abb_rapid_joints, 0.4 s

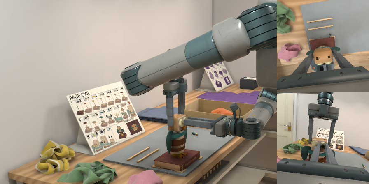R joints 25 30 -99 120 -69 -95 -87, 461 -86 193, 100 3 0, 3 -100 0, 22. L joints 66 8 -83 99 67 -96 90, 512 -66 196, 0 -1 -100, 4 -100 1, 88. Torso joints 884. Base. Camera -331 1461 680, 55 -81 -20, -83 -55 -3
T_ROB_R: MoveAbsJ [25.1,30.1,-99.0,119.6,-69.4,-95.2,-86.6], vmax, fine, tool0;
T_ROB_R: g_MoveTo 21.9;
T_ROB_L: MoveAbsJ [66.2,8.4,-82.9,98.8,67.0,-96.3,89.6], vmax, fine, tool0;
T_ROB_L: g_MoveTo 87.8;
Set_torso [883.7];
Set_base [0.0,0.0,0.0];

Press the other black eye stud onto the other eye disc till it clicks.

T_ROB_R: MoveAbsJ [24.0,32.4,-101.1,122.5,-71.9,-96.9,-86.8], vmax, fine, tool0;
T_ROB_L: MoveAbsJ [70.7,8.6,-79.9,102.0,72.3,-100.2,92.1], vmax, fine, tool0;
